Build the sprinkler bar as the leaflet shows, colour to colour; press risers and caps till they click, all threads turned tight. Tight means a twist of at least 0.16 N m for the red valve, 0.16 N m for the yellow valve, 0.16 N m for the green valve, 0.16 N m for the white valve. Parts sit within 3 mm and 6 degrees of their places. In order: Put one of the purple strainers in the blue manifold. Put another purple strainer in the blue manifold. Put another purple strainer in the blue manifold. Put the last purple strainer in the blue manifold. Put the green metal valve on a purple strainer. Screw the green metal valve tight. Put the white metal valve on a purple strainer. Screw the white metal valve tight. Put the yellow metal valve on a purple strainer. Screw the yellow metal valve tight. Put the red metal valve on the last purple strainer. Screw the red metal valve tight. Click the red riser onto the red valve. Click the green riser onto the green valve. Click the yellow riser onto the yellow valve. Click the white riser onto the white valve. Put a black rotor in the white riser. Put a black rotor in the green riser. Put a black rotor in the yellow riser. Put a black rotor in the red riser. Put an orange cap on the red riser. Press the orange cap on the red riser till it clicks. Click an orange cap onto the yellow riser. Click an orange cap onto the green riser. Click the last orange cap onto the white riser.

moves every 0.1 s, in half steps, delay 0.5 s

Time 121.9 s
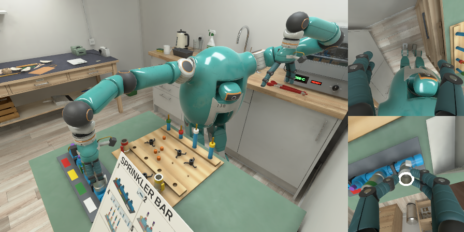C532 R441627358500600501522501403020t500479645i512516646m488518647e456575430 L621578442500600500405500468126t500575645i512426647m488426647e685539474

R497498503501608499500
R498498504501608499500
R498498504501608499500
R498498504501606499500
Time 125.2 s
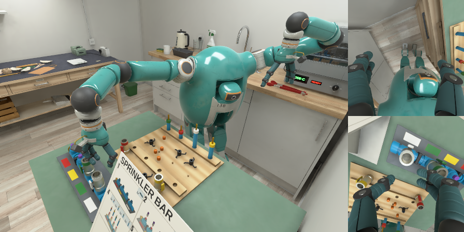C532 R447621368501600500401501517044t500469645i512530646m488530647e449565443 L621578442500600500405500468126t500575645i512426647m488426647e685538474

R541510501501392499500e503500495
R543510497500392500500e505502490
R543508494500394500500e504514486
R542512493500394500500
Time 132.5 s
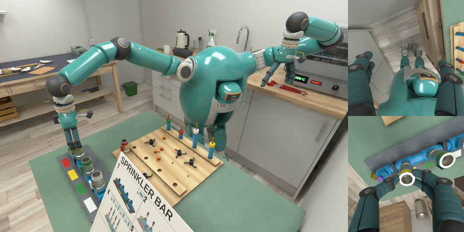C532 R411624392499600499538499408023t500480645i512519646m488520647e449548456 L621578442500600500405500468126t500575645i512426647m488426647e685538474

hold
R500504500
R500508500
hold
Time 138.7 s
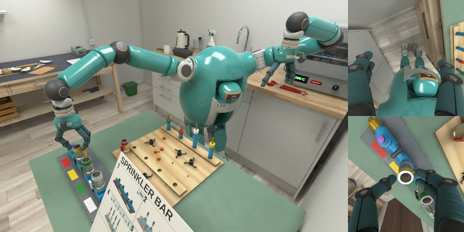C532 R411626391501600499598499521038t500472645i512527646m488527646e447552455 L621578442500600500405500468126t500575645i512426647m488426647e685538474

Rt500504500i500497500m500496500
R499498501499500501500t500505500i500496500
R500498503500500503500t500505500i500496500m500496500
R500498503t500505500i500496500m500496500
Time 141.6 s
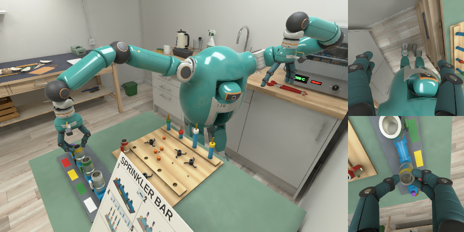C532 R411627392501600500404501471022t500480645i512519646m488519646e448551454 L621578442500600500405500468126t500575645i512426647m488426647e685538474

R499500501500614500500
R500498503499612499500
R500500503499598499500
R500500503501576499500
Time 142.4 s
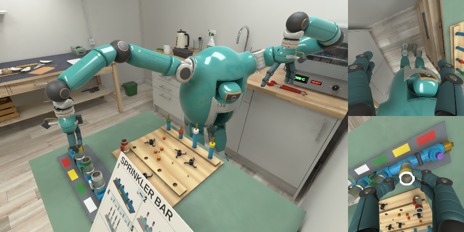C532 R411627392500600499484501599022t500480645i512519646m488519646e449550454 L621578442500600500405500468126t500575645i512426647m488426647e685538474

hold
Rt500515494i500490497m500489496
R501494501t500505498i500497499m500496499
Rt500499500i500501500m500501500
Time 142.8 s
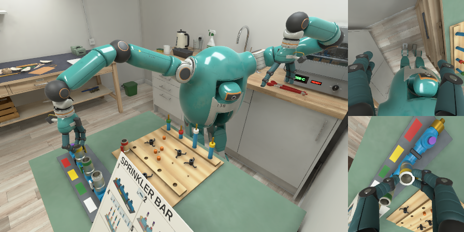C532 R411627392500600499512501599022t500480645i512519646m488519646e449550454 L621578442500600500405500468126t500575645i512426647m488426647e685538474

R501492501500494500500t500498500i500502500m500502500
R501492501500468500500t500498500i500503500m500503500
R500496500500438500500t500497500i500504500m500504500
R500502500500410500500t500496500i500505500m500506500
R500502500501394501500
R499502501500388503500i500503500
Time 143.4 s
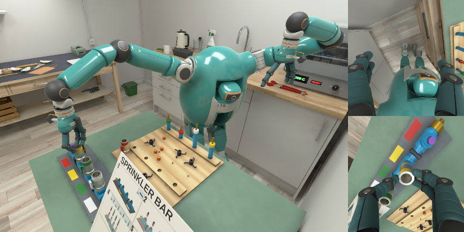C532 R411626392500600499510501599026t500477645i512520646m488520646e449550454 L621578442500600500405500468126t500575645i512426647m488426647e685538474

R500500500500384500500t500499500
R500500500500386500500t500499500
R500500500500384500500
R500500500500384500500
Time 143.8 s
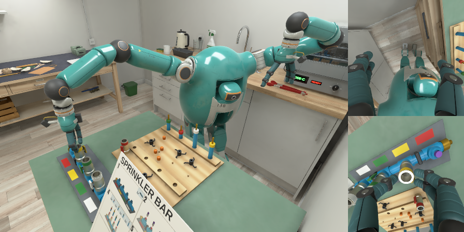C532 R411626392501600500459501591033t500474645i512524646m488525646e449550454 L621578442500600500405500468126t500575645i512426647m488426647e685538474

R500500500501386501500
R500500500501384501500
R500500500500384500500
R500500500500386500500
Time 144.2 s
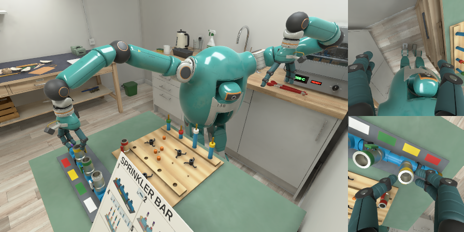C532 R411626392501600500404501528037t500472645i512526646m488526646e448551454 L621578442500600500405500468126t500575645i512426647m488426647e685538474

R500500500500386500500
R500500500500386500500
R500500500500384500500
R500500500499384501500
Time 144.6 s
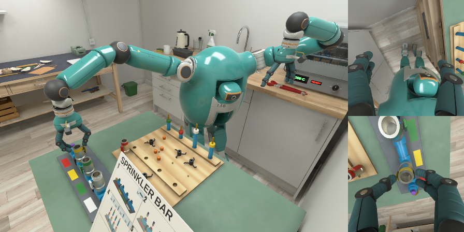C532 R411626392500600501424501435037t500472645i512526646m488527646e448552454 L621578442500600500405500468126t500575645i512426647m488426647e685538474

R499500501500384503500
R500500500501384501500
R500500500501386501500
R500500500500386500500
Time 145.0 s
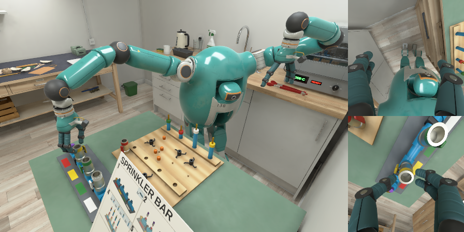C532 R411626392500600501501501400037t500472645i512526646m488527646e448552455 L621578442500600500405500468126t500575645i512426647m488426647e685538474

R500500500500384500500
R500500500500384500500
R500500500501388501500
R500502500501402501500
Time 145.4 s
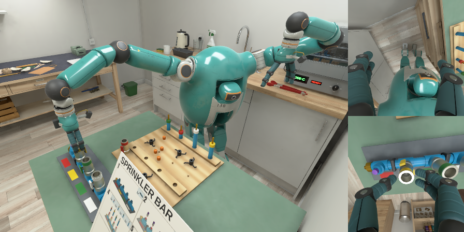C532 R411626392499600500577501437037t500472645i512526646m488527646e448551455 L621578442500600500405500468126t500575645i512426647m488426647e685538474

R500504500500422500500
R500502500500456500500
hold
hold
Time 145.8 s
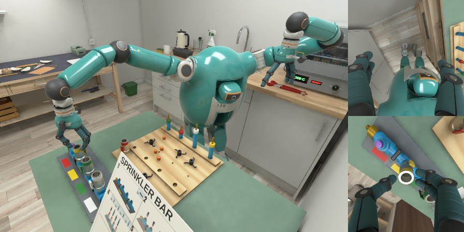C532 R411626392499600500598501518037t500472645i512526646m488527646e447551456 L621578442500600500405500468126t500575645i512426647m488426647e685538474

R500504500t500504500i500497500m500497500
R500506500t500505500m500496500
Ri500496500
Rt500505500i500496500m500496500
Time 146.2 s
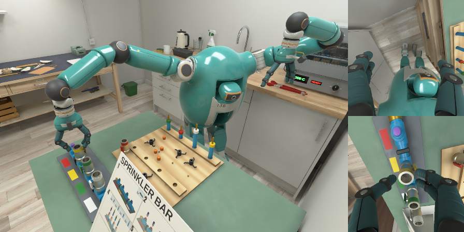C532 R411626392499600500585501553037t500472645i512526646m488527646e447551456 L621578442500600500405500468126t500575645i512426647m488426647e685538474

Rt500505500i500497501m500496501
R501500501500504500500t500499500i500496501
R501500501499530499500t500501499i500501500m500501500
R501500501499562499500t500510497i500495498m500495498
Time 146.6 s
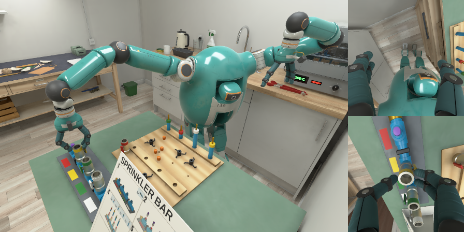C532 R411627392499600500585501553030t500476645i512524646m488523646e447552455 L621578442500600500405500468126t500575645i512426647m488426647e685538474

R500500500500590500500t500518494i500490496m500489496
R500500500501606499500t500519493i500488496m500487496
R501500501500612497500t500520492i500488496m500487495
R503500500499616499500t500517493i500489497m500488496
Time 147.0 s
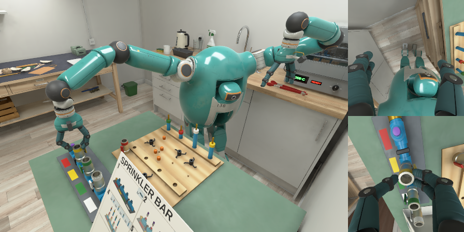C532 R411627392500600499590500544027t500476646i512520647m488521647e447551456 L621578442500600500405500468126t500575645i512426647m488426647e685538474

R503500500500616500500t500519492i500488496m500487495
R501500499500616500500i500487496m500486495
R501500499500614500500
R501500499499614499500t500514495i500492497m500490497
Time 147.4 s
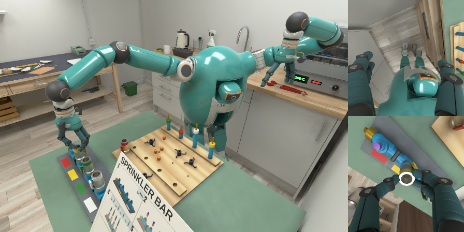C532 R411627392500600500596500470022t500480645i512519645m488519646e447552455 L621578442500600500405500468126t500575645i512426647m488426647e685538474

R500500500499614499500t500515494i500491497
R499500499500616500500t500513495i500492497m500491497
R499500499500616500500
R499500499499614499500t500514495i500491497m500490497
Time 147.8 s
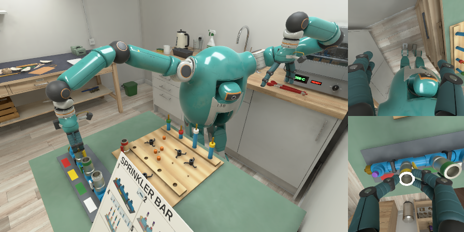C532 R411627392499600500548501412021t500480645i512518646m488519646e448551455 L621578442500600500405500468126t500575645i512426647m488426647e685538474

R499500499499614499500t500517493i500489496m500488496
R497500500500616500500t500519492i500488496m500487495
R497500500500616500500t500520492i500487496m500486495
R497500500500616500500
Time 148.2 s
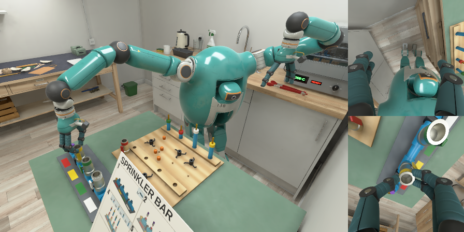C532 R411627392500600501454501411022t500480645i512519646m488519646e448551455 L621578442500600500405500468126t500575645i512426647m488426647e685538474

R499500501500614500500i500487495
R499500501500614500500
R499500501500616500500
R499500501499616499500
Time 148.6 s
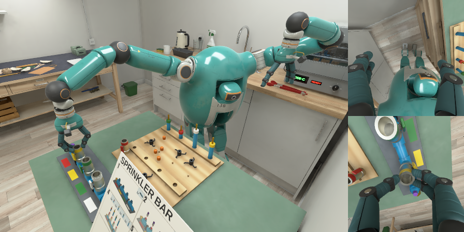C532 R411628392500600500402501478021t500480645i512518646m488519646e448552454 L621578442500600500405500468126t500575645i512426647m488426647e685538474

R500500503499614499500
R500500503501612499500
R500500503501596499500
R500500503500578500500
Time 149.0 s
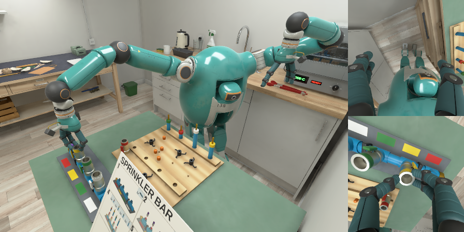C532 R411628391500600500421500561021t500480645i512518646m488519646e448551454 L621578442500600500405500468126t500575645i512426647m488426647e685538474

R503498503500546500500
hold
R501500501
hold
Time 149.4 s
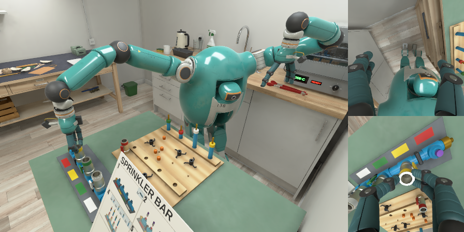C532 R411628391500600500490500599021t500480645i512518645m488519646e448551454 L621578442500600500405500468126t500575645i512426647m488426647e685538474

hold
R503498503t500515494i500491497m500490497
R503496503t500505498i500497499m500496499
R501494501t500499500i500501500m500501500
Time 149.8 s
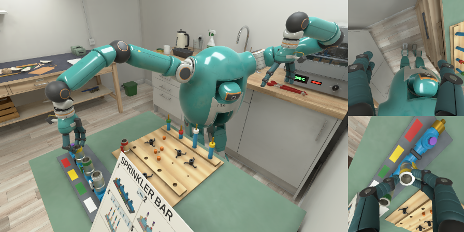C532 R411628391500600499510501599021t500480645i512518645m488519646e449550454 L621578442500600500405500468126t500575645i512426647m488426647e685538474

R501492501500494500500t500498500i500502500m500502500
R501492501500468500500t500498500i500503500m500504500
R501496501500438500500t500497500i500504500m500504500
R500502500500414500500t500495499i500505500m500505500
R500502500500396500500t500495500i500505501
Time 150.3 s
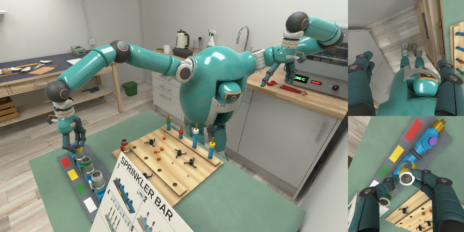C532 R411628392500600500510500599023t500479645i512519646m488519646e449550454 L621578442500600500405500468126t500575645i512426647m488426647e685538474

R500500500501388501500t500497500m500503501
R500500500501388501500
R500500500500388500500
R500500500500386500500i500501500
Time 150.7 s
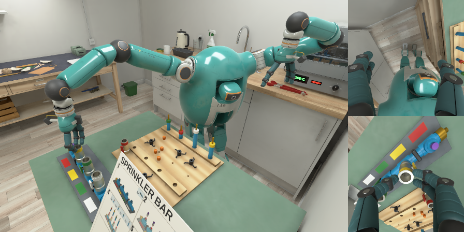C532 R411626392501600500477500597030t500475646i512522646m488523646e448550454 L621578442500600500405500468126t500575645i512426647m488426647e685538474

R500500500500386500500
R500500500500388500500
R500500500499388501500
R500500500499388501500
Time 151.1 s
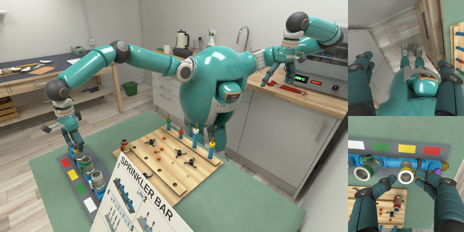C532 R411627392500600501413500549038t500471645i512526647m488527647e448551454 L621578442500600500405500468126t500575645i512426647m488426647e685538474

R499500501501388501500
R500500500501386501500
R500500500500388500500
R500500500500388500500
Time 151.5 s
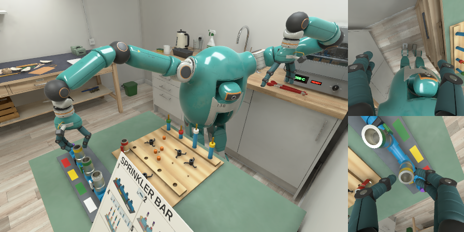C532 R411626392501600501403501476038t500471645i512527647m488527647e448552454 L621578442500600500405500468126t500575645i512426647m488426647e685538474

R500500500500386500500
R500500500501388501500
R500500500501388501500
R500500500500388500500
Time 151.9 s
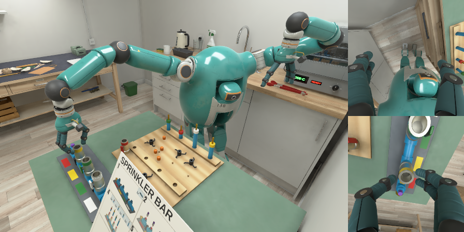C532 R411627392500600500464500407038t500471645i512527647m488527647e448551455 L621578442500600500405500468126t500575645i512426647m488426647e685538474

R500500500500388500500
R499500501499386501500
R500500500499388501500
R500500500501392501500
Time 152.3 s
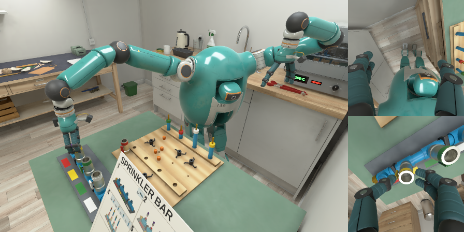C532 R411626392499600500547501412038t500471645i512527647m488527647e448551455 L621578442500600500405500468126t500575645i512426647m488426647e685538474

R500502500501404501500
R500504500500424500500
R500502500500456500500
hold
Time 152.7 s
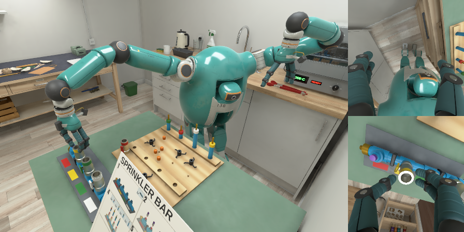C532 R411626392500600499597500478038t500471645i512527647m488527647e447551456 L621578442500600500405500468126t500575645i512426647m488426647e685538474

R500500500
hold
hold
R500502500
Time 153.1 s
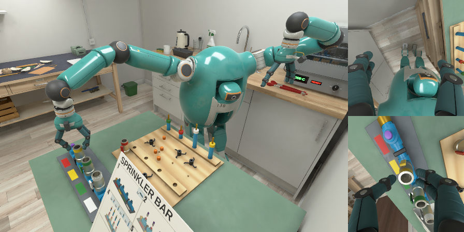C532 R411627392500600499591500541038t500471645i512527647m488527647e447552456 L621578442500600500405500468126t500575645i512426647m488426647e685538474

R500504500t500504500i500496500m500495500
Rt500505500i500495500m500494500
Ri500495500m500494500
Rt500505500i500495500m500494500
Rt500505500i500495500m500494500
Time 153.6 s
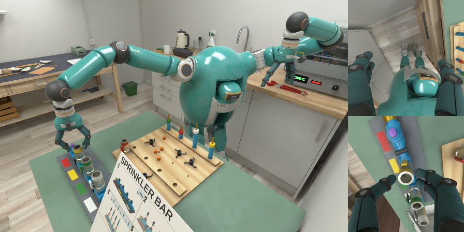C532 R411627392500600500590500544038t500471645i512527647m488527647e447552456 L621578442500600500405500468126t500575645i512426647m488426647e685538474

Rt500499500i500495500m500499499
Rt500499500i500495500m500499499
Rt500507498i500496499m500493498
Rt500523491i500486494m500482494
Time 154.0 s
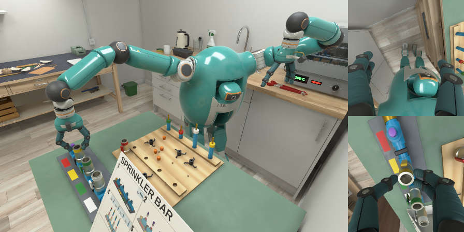C532 R411628392500600500590500543028t500476645i512522647m488521647e447552455 L621578442500600500405500468126t500575645i512426647m488426647e685538474

Rt500529487i500481491m500477491
R500500500500504500500i500481492
R501500501500530500500i500481492m500478491
R501500501500562500500t500527487m500477491
R500500500500588500500t500528486i500480491m500477490
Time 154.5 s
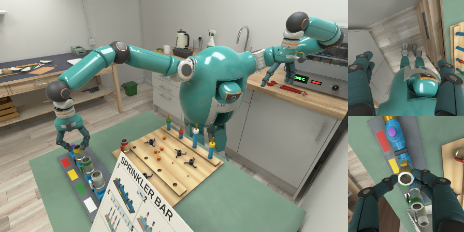C532 R411628392500600500590500543024t500477646i512518647m488519647e447552455 L621578442500600500405500468126t500575645i512426647m488426647e685538474

R500500500500604500500t500531484i500477490m500474489
R500500500500610500500i500477489m500474488
R500500500499612499500t500532483i500476489m500473488
R500498500499612499500
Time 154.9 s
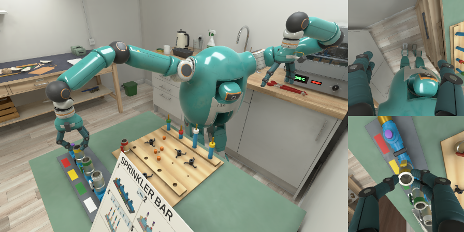C532 R411628392500600500598500521021t500479645i512517646m488518647e447552455 L621578442500600500405500468126t500575645i512426647m488426647e685538474

R500498500500612500500t500533482i500475488m500472487
R500500500501614499500
R500498500500614500500t500534481i500474487m500471486
R500498500500612500500
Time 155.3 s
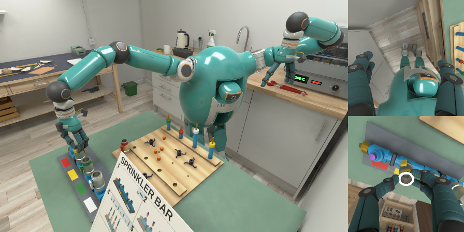C532 R411628392500600500582500443021t500479645i512517646m488518647e447552455 L621578442500600500405500468126t500575645i512426647m488426647e685538474

R500498500499612499500
R500498500499614499500
R500498500500614500500
R499498501500614500500
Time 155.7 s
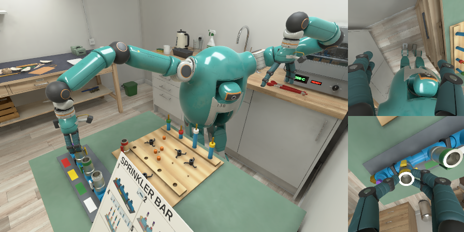C532 R411628392500600500510500401021t500480645i512517646m488518646e448552455 L621578442500600500405500468126t500575645i512426647m488426647e685538474

R499498501499614499500
R499498501499612499500
R499498501500612500500
R500498500501614499500
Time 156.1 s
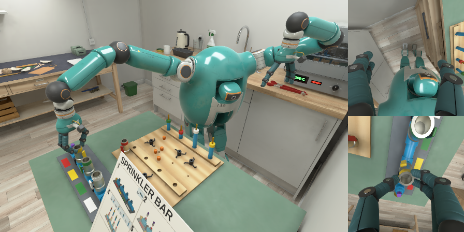C532 R411628392500600500432500427020t500480644i512517646m488518646e448552455 L621578442500600500405500468126t500575645i512426647m488426647e685538474

R500498503499614499500
R500498503499614499500
R501498501499610499500
R501498501500596500500
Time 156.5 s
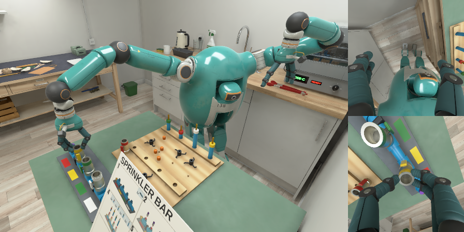C532 R411628392500600500400500503020t500480645i512517646m488518646e448551454 L621578442500600500405500468126t500575645i512426647m488426647e685538474

R501498501500576500500
R501498501499544499500
hold
R501498501500504500500
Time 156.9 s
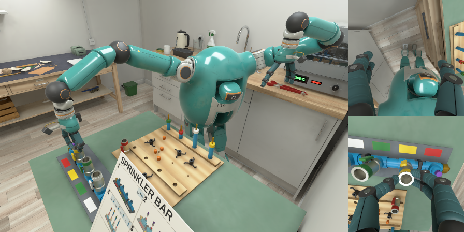C532 R411628392500600500429500571020t500480645i512517646m488518646e448551454 L621578442500600500405500468126t500575645i512426647m488426647e685538474

hold
hold
R501496501t500527487i500480491m500478491
Rt500510497i500493498m500492498
